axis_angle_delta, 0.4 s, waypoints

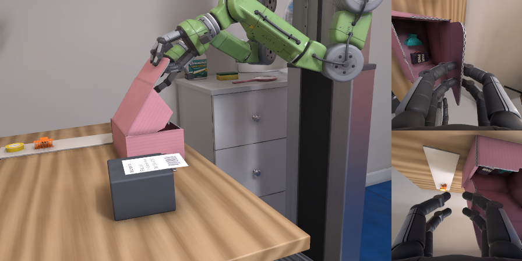R 475 -159 166, 80 -5 -60, 0 100 -9, 21, tips 18 -19 147, 18 19 146, -18 19 147, -18 -19 146. L 498 -17 237, 81 -25 -52, 52 -7 85, 0, tips 18 8 146, 18 -6 146, -18 -5 145, -18 9 146. Base. Camera 877 833 310, -47 -84 -27, -86 50 -5

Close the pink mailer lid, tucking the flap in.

right position: 2.3 -2.8 1.3; rotation: -0.50 0.41 0.76 17.8; gripper: 2.2; index: 0.0 0.0 0.0; middle: 0.0 0.0 0.0; ring: 0.0 0.0 0.0
left position: 0.1 0.0 0.0; rotation: 0.03 -1.00 0.02 0.7; thumb: 0.0 -1.6 -0.8; index: 0.0 2.2 -1.3; middle: 0.0 2.0 -1.1; ring: 0.0 -2.3 -1.2
base: 0.0 0.0 0.0
